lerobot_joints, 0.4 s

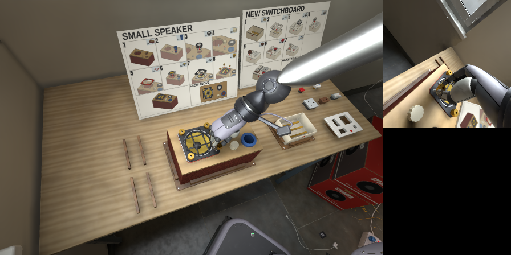R joints 147 32 11 117 9 -18 -80, 451 -109 164, 0 0 -100, 50 86 0, 6, tips 14 26 104, 14 51 106, 6 38 53, -8 36 47. Torso joints 803. Base. Camera 416 149 630, 23 -47 -85, -82 -57 9
{"j1.pos": 146.8, "j2.pos": 31.5, "j3.pos": 11.1, "j4.pos": 117.4, "j5.pos": 8.9, "j6.pos": -17.5, "j7.pos": -79.9, "grip.pos": 7, "thumb_x.pos": 13.7, "thumb_y.pos": 25.8, "thumb_z.pos": 104.0, "index_x.pos": 13.7, "index_y.pos": 51.0, "index_z.pos": 105.5, "middle_x.pos": 5.6, "middle_y.pos": 37.8, "middle_z.pos": 52.7, "ring_x.pos": -8.3, "ring_y.pos": 35.8, "ring_z.pos": 46.6, "t1.pos": 802.6, "forward.pos": 0.0, "left.pos": 0.0, "turn_left.pos": 0.0}

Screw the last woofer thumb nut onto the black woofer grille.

{"j1.pos": 145.7, "j2.pos": 32.0, "j3.pos": 11.3, "j4.pos": 117.1, "j5.pos": 8.6, "j6.pos": -16.9, "j7.pos": -80.4, "grip.pos": 0, "thumb_x.pos": 14.9, "thumb_y.pos": 36.4, "thumb_z.pos": 101.0, "index_x.pos": 14.6, "index_y.pos": 40.4, "index_z.pos": 102.0, "middle_x.pos": 5.6, "middle_y.pos": 37.6, "middle_z.pos": 53.2, "ring_x.pos": -8.2, "ring_y.pos": 35.4, "ring_z.pos": 46.8, "t1.pos": 802.6, "forward.pos": 0.0, "left.pos": -0.1, "turn_left.pos": 0.0}
